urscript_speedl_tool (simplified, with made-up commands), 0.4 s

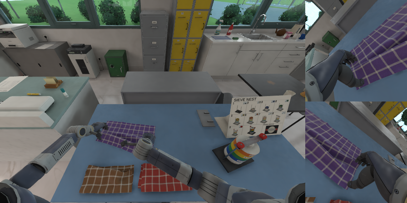R -39 686 313, 0 100 -1, 15 1 99, 70, tips 15 4 125, 21 89 125, 4 89 125, -13 89 122, -28 91 109. L -356 728 417, 1 100 1, -23 1 -97, 67, tips 15 -6 124, 21 -87 125, 4 -88 125, -13 -89 122, -28 -90 109. Base. Head 0 44. Camera 1561, 0 70 72, 100 0 0

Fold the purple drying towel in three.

right: speedl(in_tool([-0.007, 0.003, -0.029, -0.02, -0.01, -0.16]), a=5)
right: rq_move(109)
right: set_thumb([0.000, 0.016, 0.000])
right: set_index([0.000, -0.011, 0.000])
right: set_middle([0.000, -0.012, 0.000])
right: set_ring([0.000, -0.008, 0.000])
right: set_little([0.000, -0.012, 0.001])
left: speedl(in_tool([0.000, 0.012, 0.022, 0.00, 0.00, -0.03]), a=5)
left: rq_move(100)
left: set_thumb([0.000, -0.005, 0.000])
left: set_index([0.000, 0.007, 0.000])
left: set_middle([0.000, 0.006, 0.000])
left: set_ring([0.000, 0.006, 0.000])
left: set_little([0.000, 0.007, 0.000])
set_base([0.000, 0.000, 0.000])
set_head([0.00, 0.00])
